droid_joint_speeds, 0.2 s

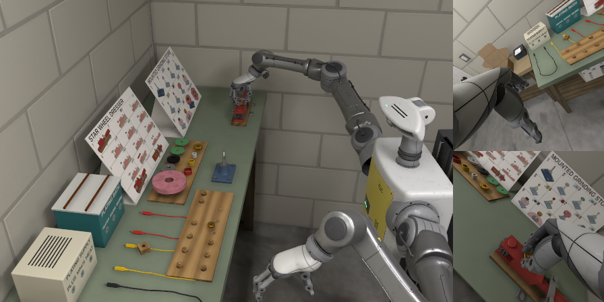R joints 58 102 -65 60 127 -59 -34, 513 -810 88, -1 1 -100, 100 5 0, 13, tips 16 34 134, 25 58 134, 7 67 135, -11 43 68. L joints 18 89 21 137 89 -93 52, 461 401 202, 0 0 -100, -100 0 0, 104, tips 9 10 133, 25 -112 135, 7 -113 135, -11 -113 131. Torso joints 614. Base. Camera 610 1180 1083, -1 -85 -53, -100 2 0

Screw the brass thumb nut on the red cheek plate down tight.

[-0.08, 0.24, -0.15, 0.64, -0.48, 0.60, 1.16, 1.00, 0.005, 0.037, -0.025, -0.001, -0.011, -0.008, -0.003, -0.020, -0.011, 0.000, 0.000, -0.008, 0.01, 0.01, -0.02, 0.00, 0.00, 0.01, 0.01, 0.00, 0.000, 0.000, 0.000, 0.000, 0.000, 0.000, 0.000, 0.000, 0.000, 0.000, 0.000, 0.000, 0.000, 0.000, 0.000, 0.00]
